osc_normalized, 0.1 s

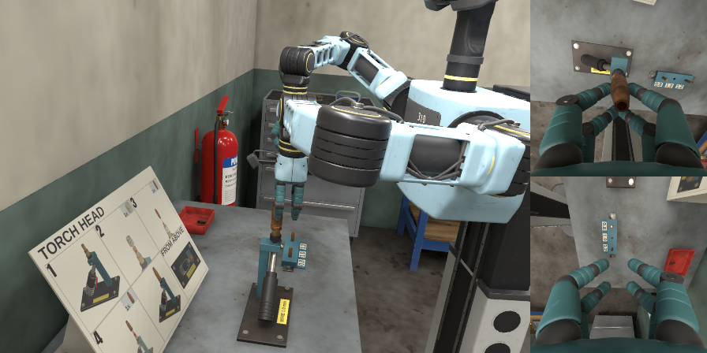R 363 -200 300, 0 0 -100, 100 -9 0, 24, tips 19 -20 131, 19 20 131, -19 19 131, -19 -19 131. L 374 29 225, 1 -3 -100, 0 -100 3, 16, tips 19 17 130, 19 -15 130, -19 -5 130, -19 5 130. Base. Camera 435 858 602, -1 -94 -34, -100 -1 7

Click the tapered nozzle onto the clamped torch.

[0.000, 0.000, 0.000, 0.000, 0.000, 0.000, 0.58, 0.000, 0.000, 0.000, 0.000, 0.000, 0.000, 0.000, 0.000, 0.000, 0.000, 0.000, 0.000, 0.001, -0.002, -0.023, 0.000, 0.000, 0.000, 0.98, 0.000, 0.000, 0.000, 0.000, 0.000, 0.000, 0.000, 0.000, 0.000, 0.000, 0.000, 0.000, 0.000, 0.000, 0.000]
